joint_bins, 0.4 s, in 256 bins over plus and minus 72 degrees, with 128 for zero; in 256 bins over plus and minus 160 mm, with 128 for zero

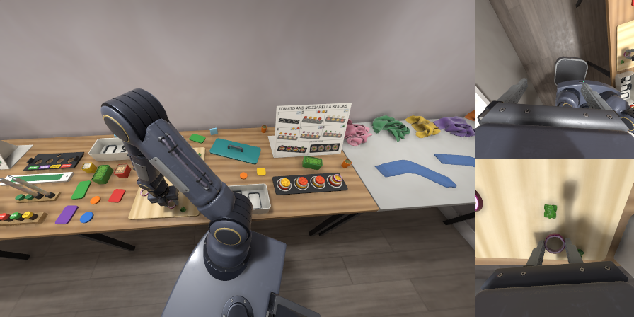R joints -10 42 -23 118 -13 21 64, 392 -242 802, -1 0 -100, -86 -50 0, 40. L joints 68 -14 66 81 -8 103 -5, 335 271 1248, 0 0 -100, 0 -100 0, 110. Torso joints 517. Base. Head -70 52. Camera -2 -71 1523, 21 -58 -79, -94 -34 0

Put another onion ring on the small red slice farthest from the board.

132 105 123 136 124 140 118 89 128 128 128 128 128 128 128 255 128 128 128 128 128 128
